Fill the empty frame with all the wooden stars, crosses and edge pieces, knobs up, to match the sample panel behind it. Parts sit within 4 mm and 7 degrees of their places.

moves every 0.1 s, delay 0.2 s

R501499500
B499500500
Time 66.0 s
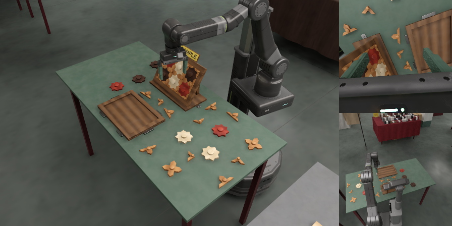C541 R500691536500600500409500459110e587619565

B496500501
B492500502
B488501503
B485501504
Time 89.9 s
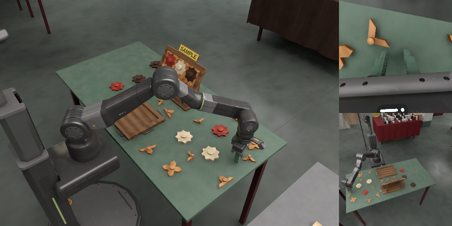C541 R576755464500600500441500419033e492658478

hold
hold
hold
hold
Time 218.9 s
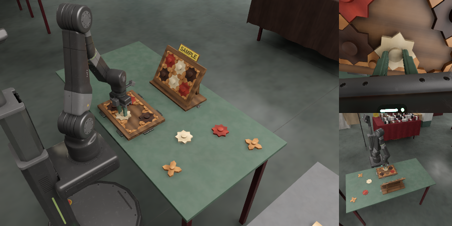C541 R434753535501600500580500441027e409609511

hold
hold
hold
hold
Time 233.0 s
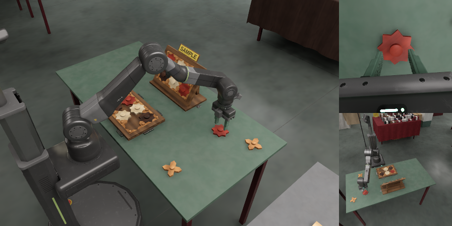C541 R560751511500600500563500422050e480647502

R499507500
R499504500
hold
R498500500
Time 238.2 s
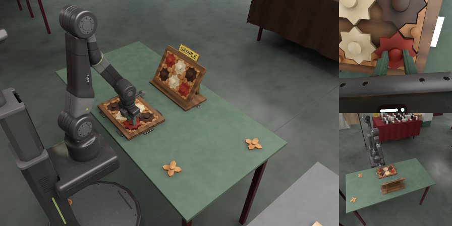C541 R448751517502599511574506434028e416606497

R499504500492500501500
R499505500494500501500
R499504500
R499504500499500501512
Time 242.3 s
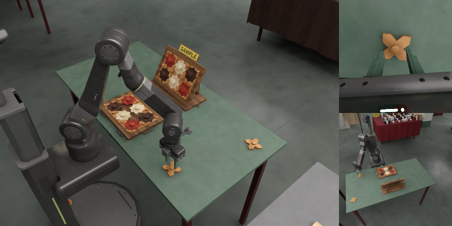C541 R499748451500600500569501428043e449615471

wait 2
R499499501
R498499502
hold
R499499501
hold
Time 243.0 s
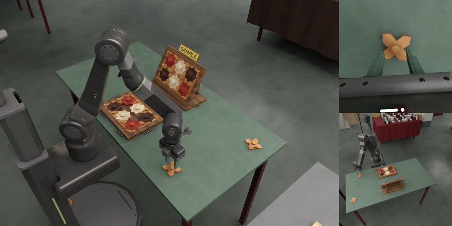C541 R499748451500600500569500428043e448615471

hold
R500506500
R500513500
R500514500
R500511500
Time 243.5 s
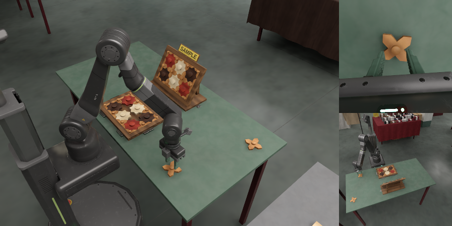C541 R499751451500600500569500428043e451616471

R499507500
R499504501
R499502501
hold
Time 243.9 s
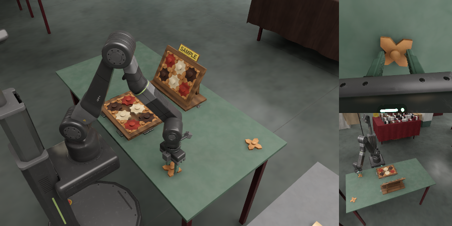C541 R500755451500600500569500428043e454618471

hold
R499499500500500500460
R499499500500500500460
R499500501500500500460
hold
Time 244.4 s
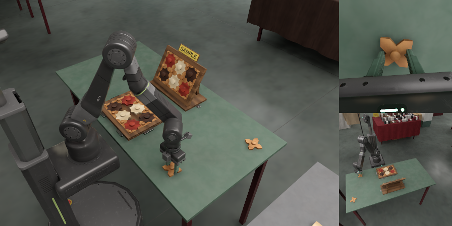C541 R500755451500600500569500428033e454618471

R499499501500500499478
hold
hold
hold
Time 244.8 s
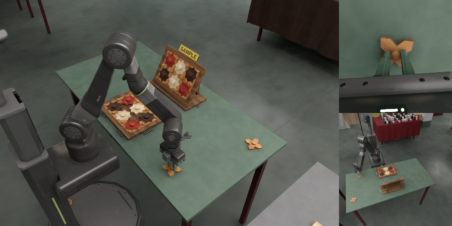C541 R500755451500600500569500428020e454618471

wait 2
R499488500
R497475502
R491468513500503500500
R485469525500506501500
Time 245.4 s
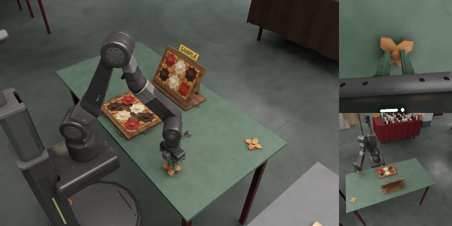C541 R499750451501600500569500428020e450616471

R479478536500509501500
R475488542500510500500
R473495545500510500500
R473498545501510500500
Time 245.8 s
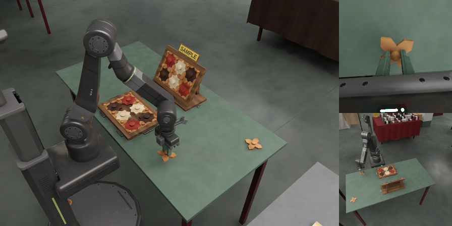C541 R489740468500600499559499419020e435609478

R474499545501511500500
R474499545501511500500
R473500546501511500500
R473500546501511500500
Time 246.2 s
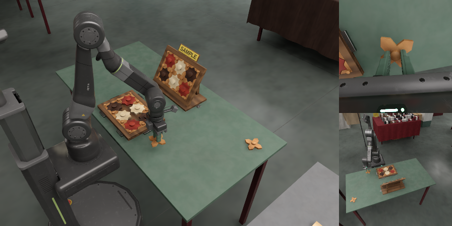C541 R478740487501600500545499411020e425606484

R473500545501511501500
R474500545501510501500
R474500546501510500500
R473500546501511500500
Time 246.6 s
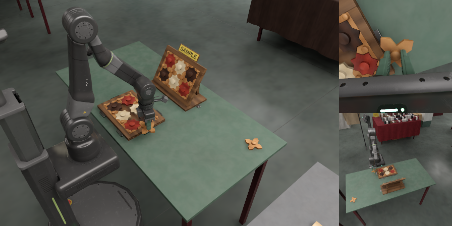C541 R467740504500600500532500405020e418605490

R474502545501511501500
R475504545501511501500
R477510541501509500500
R480516534501508500500
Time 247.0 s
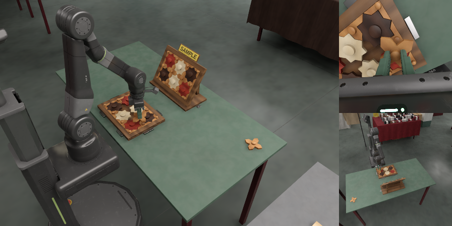C541 R454741526500600500514500401020e413605496

R488518521
R496517509500502501500
R499511501
hold
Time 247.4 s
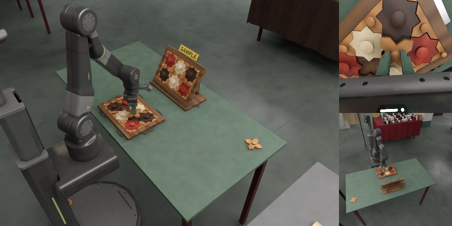C541 R450748534500600500508500400020e415608506

hold
hold
hold
hold
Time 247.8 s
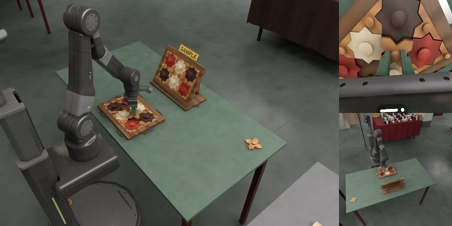C541 R450749534500600500508500400020e416609507

hold
R501500499
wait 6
R500501499
R500503499
R500504499
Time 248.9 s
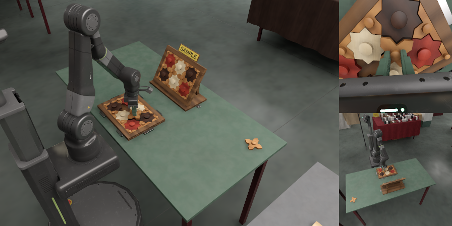C541 R450749533500600500508500400020e416609508

R499504500
R499504500
R500504500
hold
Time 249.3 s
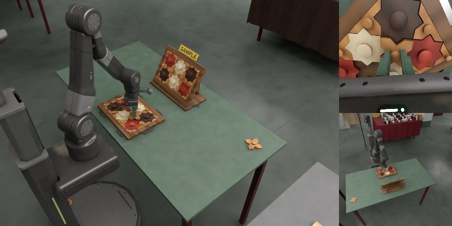C541 R450751533500600500508500400020e417610510

R500500499
hold
hold
R500501499
R499503499
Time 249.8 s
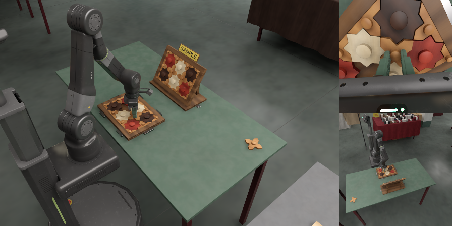C541 R450752533500600500508500400020e418610510

R499504499
R500503500501500500512
hold
hold
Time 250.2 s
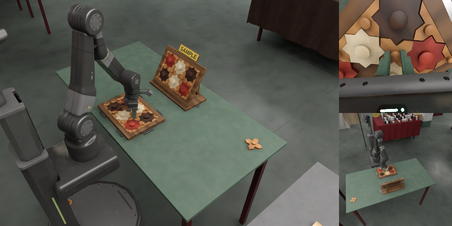C541 R450753533500600500508500400020e419611511

hold
hold
hold
hold
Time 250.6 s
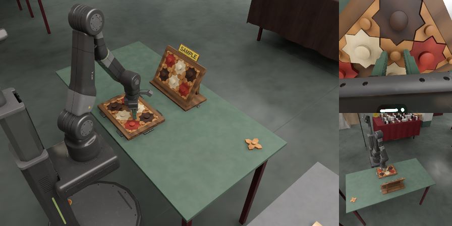C541 R450753533500600500508500400032e419611511

hold
R502488499
R506477497500500499510
R521475492
R537481487500500498500
R548489485500500498500
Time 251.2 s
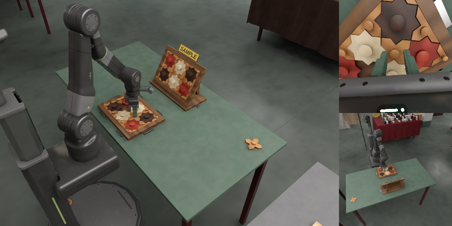C541 R454746532501600501508501400032e416608504

R551495484500500498500
R552498483499500497500
R552499483499500497500
R552500483500500497500
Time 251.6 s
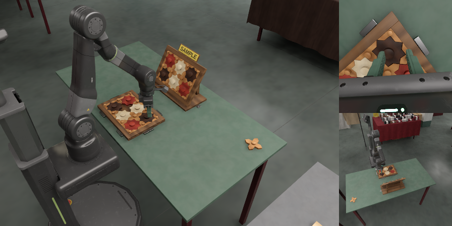C541 R479743524504600500508500400042e425609501

R552501483500500497500
R552500483500500497500
R552500483500500497500
R551500483500500497500
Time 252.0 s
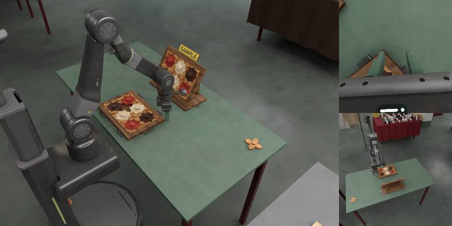C541 R499743518507600501508501400042e438613501

R551500484500500497500
R551500483500501497500
R551500483500501497500
R550499483500500497500
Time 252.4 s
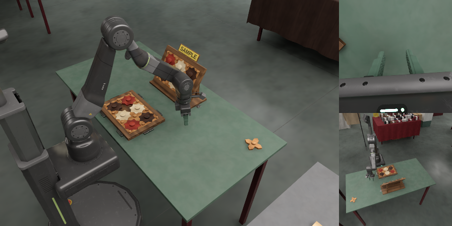C541 R525743511511599501507501400042e451620499

R550499484500500497500
R550499484499500497500
R551499483499500497500
R551499483500500497500
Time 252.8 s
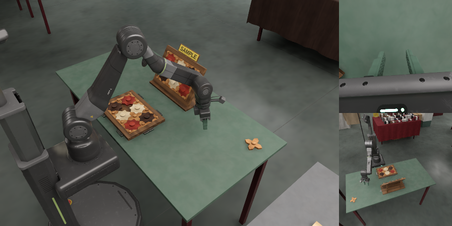C541 R548743504514599501507500400042e464628497

R550499483500500497500
R550499484500500496500
R550499484
R550500484500500497500
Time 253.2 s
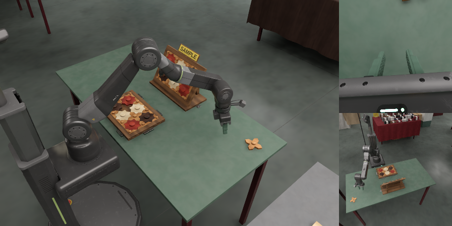C541 R568743498517598501507500400042e477640494

R550501484500500497500
R547503485501501497500
R541506487501501497500
R528509491
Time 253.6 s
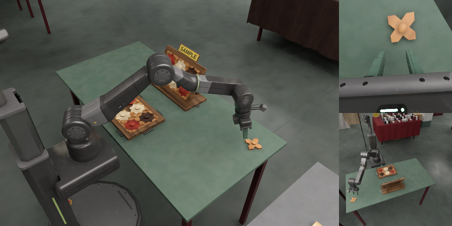C541 R592744490521598502507501400042e490657491

R514511496
R505506498
R500501499
hold
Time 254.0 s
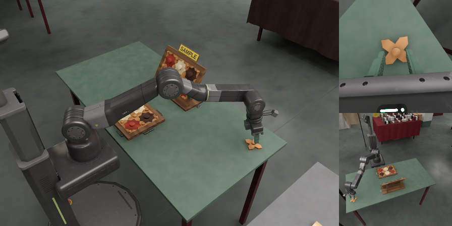C541 R598748488522598502507501400042e495668490

hold
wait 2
R498498501
hold
R498498501
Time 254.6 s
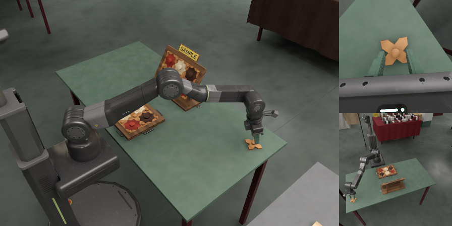C541 R598748488522598502507500400042e495668490

hold
hold
hold
R499506500
R498512499
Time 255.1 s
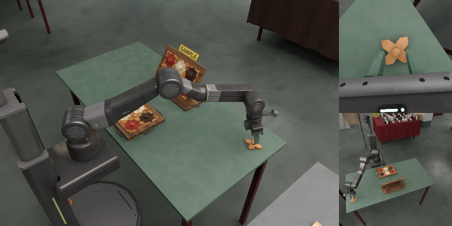C541 R598748489522598502507500400042e495667490

R498513499
R499510500
R499508501
R498505500
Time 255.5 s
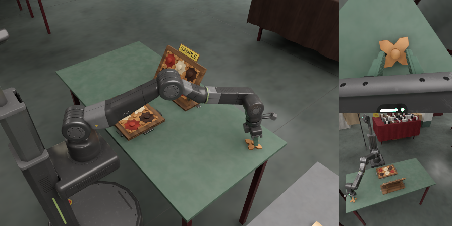C541 R598754488522598502507500400042e496670490

R498501500
R499499500
R499499500500500499460
R499499500500500499460
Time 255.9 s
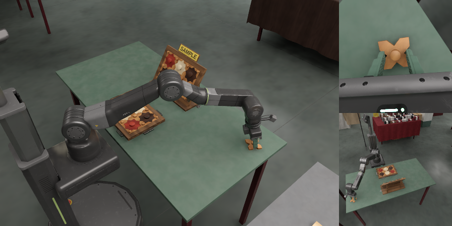C541 R598755488522598502507500400042e496670490

R499498500500500500460
hold
R499499500500500500477
hold
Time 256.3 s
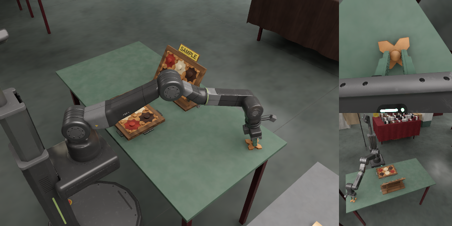C541 R598755488522597502507500400020e496670490

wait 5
R498486501
R495473502
R483467506
R469469512500501500500
R457477517500502500500
